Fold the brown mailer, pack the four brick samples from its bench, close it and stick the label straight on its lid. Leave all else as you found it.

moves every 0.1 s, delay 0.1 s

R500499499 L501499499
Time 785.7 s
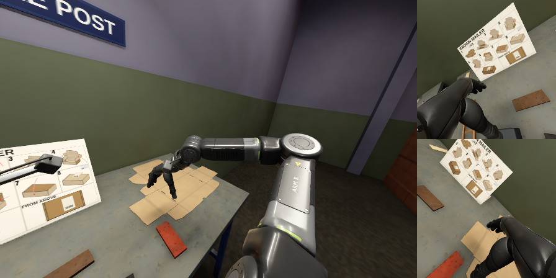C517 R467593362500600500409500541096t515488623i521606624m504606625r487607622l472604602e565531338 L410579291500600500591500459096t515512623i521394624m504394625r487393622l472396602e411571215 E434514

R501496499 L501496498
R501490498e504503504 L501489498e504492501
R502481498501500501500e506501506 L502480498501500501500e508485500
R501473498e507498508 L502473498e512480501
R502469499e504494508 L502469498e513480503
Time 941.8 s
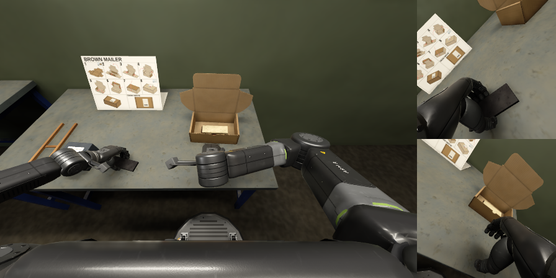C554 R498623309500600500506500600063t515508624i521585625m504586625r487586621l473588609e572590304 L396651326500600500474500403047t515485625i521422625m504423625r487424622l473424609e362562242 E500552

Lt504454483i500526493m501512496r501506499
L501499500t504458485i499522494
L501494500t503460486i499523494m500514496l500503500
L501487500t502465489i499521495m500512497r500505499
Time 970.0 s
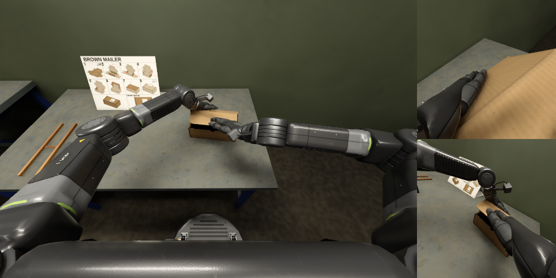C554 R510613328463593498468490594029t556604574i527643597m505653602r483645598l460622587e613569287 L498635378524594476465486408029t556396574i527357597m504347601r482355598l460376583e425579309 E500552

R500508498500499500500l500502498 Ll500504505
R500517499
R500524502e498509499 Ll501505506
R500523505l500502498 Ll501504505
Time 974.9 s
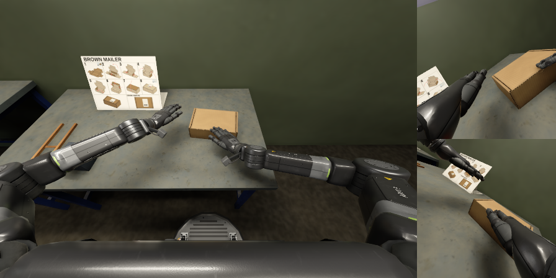C554 R511643340466592519467470589029t556604574i527643597m505653602r483645598l460622586e608590282 L451629361527590533474540412029t556396574i527357597m504347601r482355598l460377585e376583270 E500552

R504471493r499501498l500500498 L453495467508496500500
R510463491500499500500r500500499l500502497 L454495468508496500500
R522474502502493499500 L455496469507496500500e480479453
R534492520505487498500 L458496471507497501500e484476458
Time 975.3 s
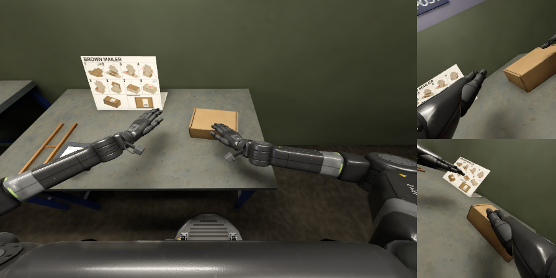C554 R515633338466592518464469588029t556604574i527643597m505653602r482645597l461621588e614582282 L433627350525586544478549416029t556396574i527357597m504347601r482355598l460377585e367578250 E500552

R543505534507483498500m499500500r500500501 L471497480505498501500e490480473
R544507537508481499500
R545507538508481499500
R544506538509482498500r500500499
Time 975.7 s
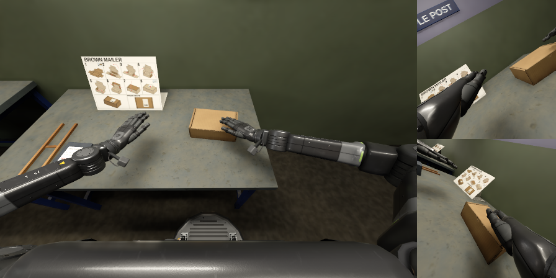C554 R530635351464591519443463573029t556604574i527643597m504653602r482645598l461621588e618569282 L425626345524584548479553418029t556396574i527357597m504347602r482355598l460377585e364573243 E500552

R545505539509482498500r500499500e488464524
R543505537508481498500
R544506536508481498500
R542506534508482497500r500501500
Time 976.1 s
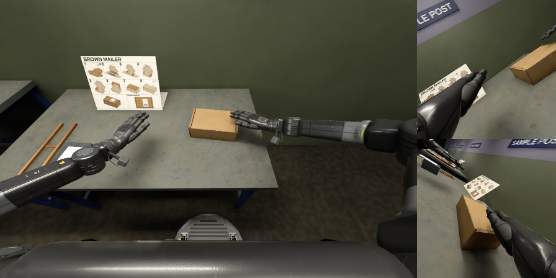C554 R548637366462590521426457552029t556604574i527643597m504653602r482644598l461621588e613559291 L426626345524584548480553418029t556396574i527357597m504347602r482355598l460377585e364572243 E500552

R530505523505487498500
hold
hold
hold
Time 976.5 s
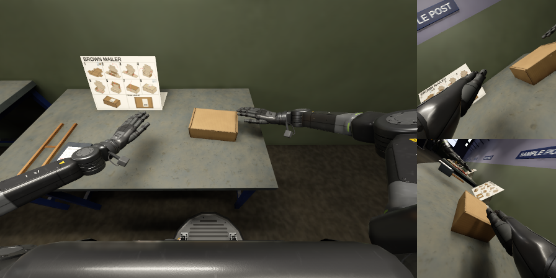C554 R555639372461590520420456541029t556604574i527643597m504653602r482645597l461621588e608561295 L425626345524584548479553418029t556396574i527357597m504347602r482355598l460377585e364572243 E500552

R500498499
hold
hold
R501499500 L501499499
L501498498
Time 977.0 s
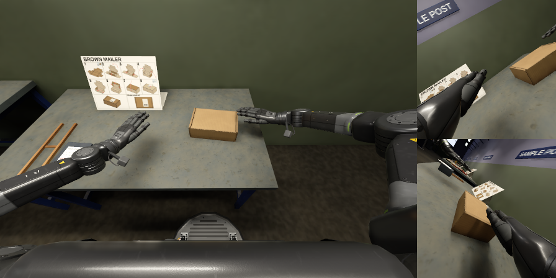C554 R555638372461590520420456542029t556604574i527643597m504653602r482645598l461621587e608561295 L425626345524584548479553418029t556396574i527357597m504347602r482355598l460377585e364572243 E500552

hold
hold
hold
hold
Lt509506503i499504505m500505506r500501501
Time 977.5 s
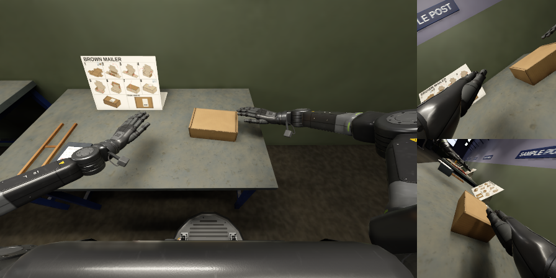C554 R555638372461590520420456542029t556604574i527643597m504653602r482645598l461621587e608561295 L426626344524584548479553418029t556396574i527357597m504347602r482355598l460377585e364572243 E500552

Lt522530519i494514515m499542524r501520515l500506506
Lt516560537i491522519m500589511r504565521l505538519
Lt484583545i491529520m502597472r507596490l515574503
Rl499502497 Lt445586532i494525514m503562450r506578456l517573470
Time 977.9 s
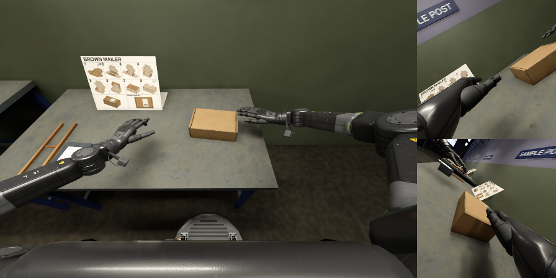C554 R555638372461590520420456542029t556604574i527643597m504653602r482645598l461622587e608561295 L426626344524584548479553418029t572452611i518381617m504436613r485424617l472418604e364572243 E500552

Lt448555514r505537453l505543458
Lt468532499i499505502r501507476
Lt488513497m500501496r500501493l504500493
Lt492506498r500500495l502499496
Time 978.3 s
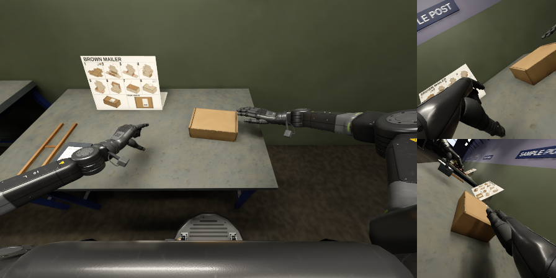C554 R555638372461590520420456542029t556604574i527643597m504653602r482645598l460621587e608561295 L426626344524584548479553418069t522509624i515394624m506456576r490460571l477462562e364572243 E500552

Lm500500499
Le501504498
Le502508496
Le503511494
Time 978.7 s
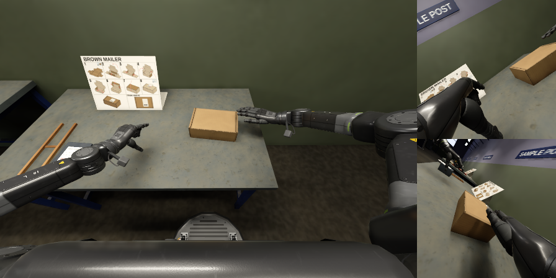C554 R555638372461590520420456542029t556604574i527643597m504653602r482645598l460621587e608561295 L426626344524584548480553417072t515512623i515394624m506457574r490460567l478461559e364573242 E500552

L500499499t500494502i500502501
L492498494501499500500t500488501i500507502e500504487
L483497488503498500500t500485501i500511502
L476497482504498500500t500489500i500512501
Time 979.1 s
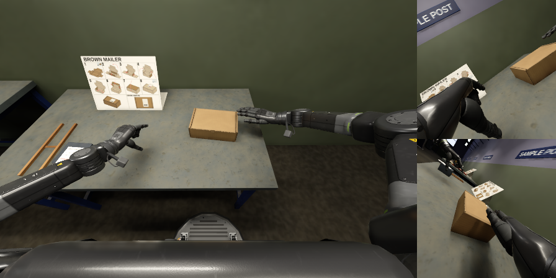C554 R555639372461590520420456542029t556604574i527643597m504653602r482645598l460621587e608561295 L424626343524584549480553418060t515503625i515399625m506457574r490460567l478461559e364575240 E500552

R501498499 L473497481505498500500t500490500i500512500
L469497479506498500500t500488500i500510500
L466497477506497500500t500487500i500511500
L461496474507496500500t500489500i500511500
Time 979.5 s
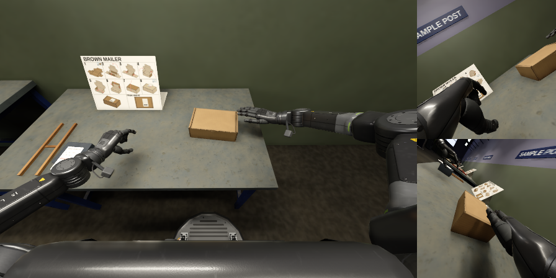C554 R555638372461590520420456542029t556604574i527643597m504653602r482645598l460621587e608561295 L411624335522580556483560422035t515487625i515416626m506457574r490460567l478461559e366578221 E500552

L457495472508496500500t500491500i500511500
L454495470508496500500t500501500i500502500
L452495468508495501500t500488497i501514497m500500498r500499498l501500499e536528452
L453496468508495500500t500499500i500504500m500499500r500500499l501500500e538528460
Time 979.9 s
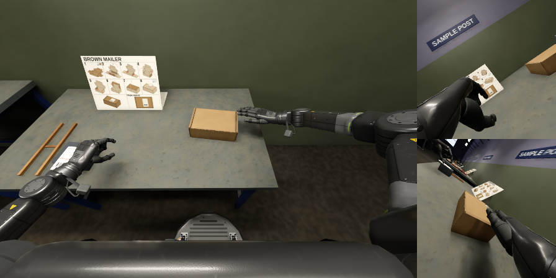C554 R555638372461590520420456542029t556604574i527643597m504653602r482645598l460622587e608561295 L394622324519573565487568428023t515479624i515427625m506456574r490460566l479461559e377587201 E500552

L453496469508496500500t501492499i501509499m500500499
L454495470509496500500t501481495i502519495m500500498r500500498l500500498
L453495470509496500500t500502500i499498500m500500501r500500501l500500501
L454496470508496500500r500500501l500500501
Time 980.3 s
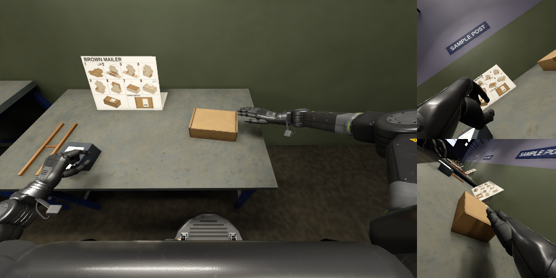C554 R555638372461590520420456542029t556604574i527643597m504653602r482645598l460622587e608561295 L375621313515565574491576435001t516465622i517442623m506456572r490460565l479461558e390597191 E500552

L453496470508496500500
L453496470508496500500
L453496470508496500500
L454496470508496500500
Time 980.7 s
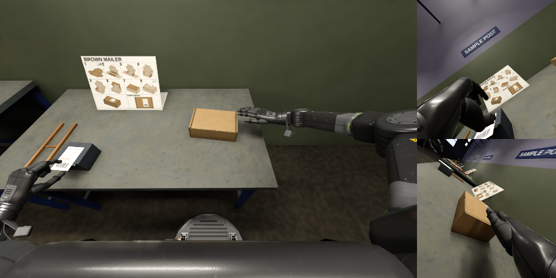C554 R555638372461590520420456542029t556604574i527643597m504653602r482645598l460622587e608561295 L357619301511557581494582443020t515477624i515429625m506456574r490460566l479461560e395601190 E500552

L454495470508495500500
Rl500502497 L464496477507496500500
L482497489
hold
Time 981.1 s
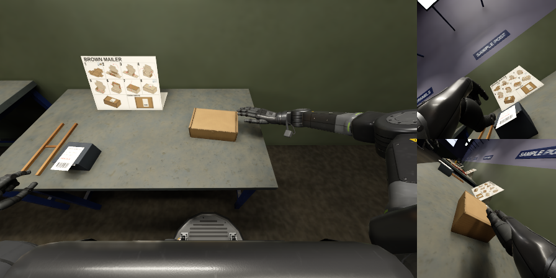C554 R555638372461590520420456541029t556604574i527643597m504653602r482645598l460622587e608561295 L343618292507549587497587451020t515478624i515429625m506456574r490460566l479461560e395603192 E500552

L501499501
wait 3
L500499502
hold
hold
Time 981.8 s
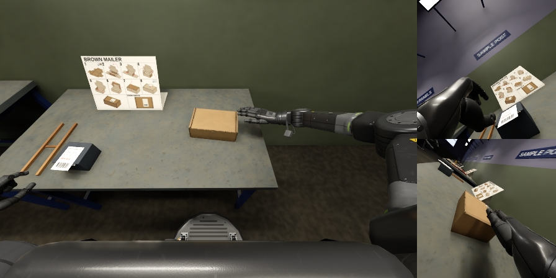C554 R555638372461590520420456542029t556604574i527643597m504653602r482645598l461622587e608561295 L343618292507550587496587451020t515478624i515429625m506456574r490460566l479461560e394602192 E500552

L501500501
hold
hold
L501519506e502511511
L501538512e502519523
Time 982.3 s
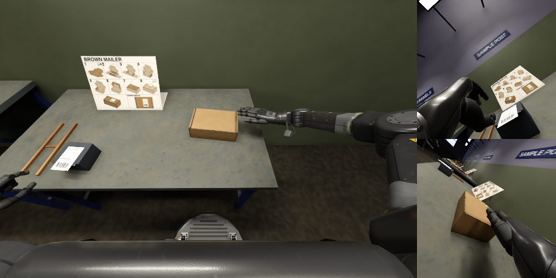C554 R555638372461590520420456542029t556604574i527643597m504653602r482645598l461622587e608561295 L343618293507550587496587451020t515478624i515429625m506456574r490460566l479461560e394603194 E500552

L501546523e500522532
L502536531e497517533
L503521532e495511527
L503507527e496506519
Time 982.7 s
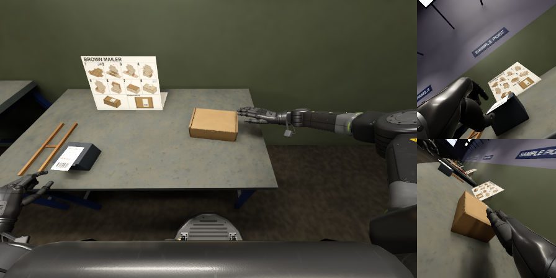C554 R555638372461590520420456542029t556604574i527643597m504653602r482645598l461622587e608561295 L343634302507549587497587451020t515478624i515429625m506456574r490460566l479461560e394611206 E500552

L502500520499500501500
L502498516
L501499509
hold
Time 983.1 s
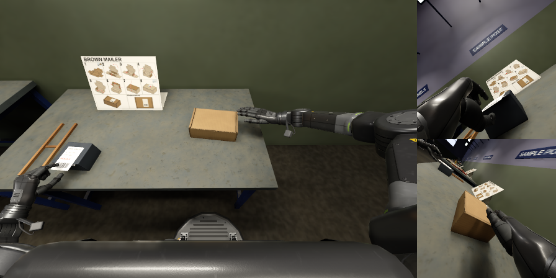C554 R555638372461590520420456542029t556604574i527643597m504653602r482645598l460622587e608561295 L344634309507550586496587450020t515478624i515429625m506456574r490460566l479461560e393611209 E500552

hold
L501499500
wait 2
Lt500498500i500502500
Lt500496500i500504500
Lt500496500
Lt500496500i500504500
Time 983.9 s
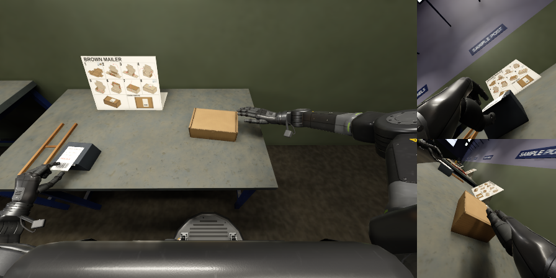C554 R555638372461590520420456542029t556604574i527643597m504653602r482645598l460622586e608561295 L344635310507550586496587450016t515475624i515432625m506456574r490460566l479461560e393611209 E500552

Lt500497500i500504500
Lt500497500i500504500
Lt499497500i500504500
Rl500501498 Lt500497500i501504500
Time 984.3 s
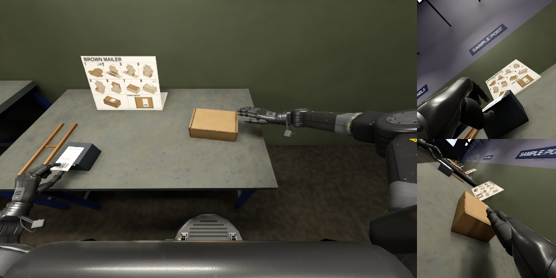C554 R555638372461590520420456542029t556604574i527643597m504653602r482645598l460622586e608561295 L344635310507550586496587450010t515471624i515436625m506456574r490460566l479461560e393611209 E500552

Lt500497500i501504500
Lt500497500i500504500
Lt500497500i500504500
Lt500497500i500504500
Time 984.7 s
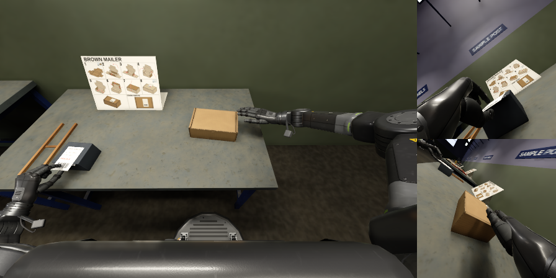C554 R555638372461590520420456542029t556604574i527643597m504653602r482645598l461621588e608561295 L344635310507550586496587450004t515468624i516441625m506456574r490460566l479461560e393611209 E500552

Lt500497500i501505500
Lt500496500i501505500
Li501505500
Lt500496501
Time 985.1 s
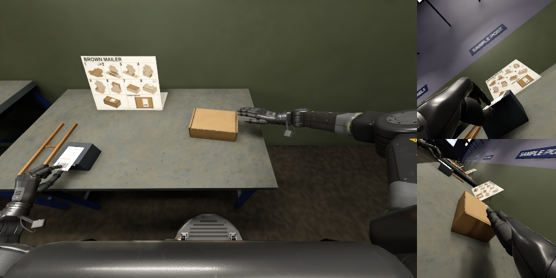C554 R555638372461590520420456542029t556604574i527643597m504653602r482645598l461621588e608561295 L344635310507550586496587450000t515464624i517446626m506456574r490460566l479461560e393611209 E500552

Lt499500500i500502499
Lt500495498i500506498m500500499r500500499l500500499
Lt501490496i501510496m500500497r500500497l500500497
Lt501487495i502513495
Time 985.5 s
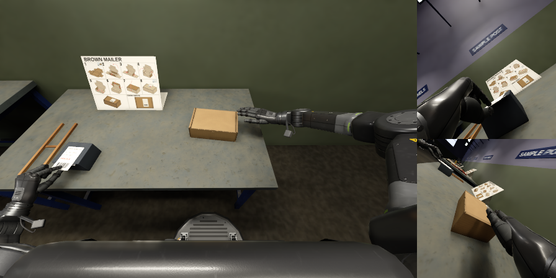C554 R555638372461590520420456542029t556604574i527643597m504653602r482645598l461621588e608561295 L344634310507550586496587450000t515463625i516448626m506456574r490460566l479461559e393611210 E500552

Lm500500497r500500497l501500497
Lm500500497r500500497l501499498
Li502513495m500500497r500500497l501499498
Lm500500497r500500497l500500498
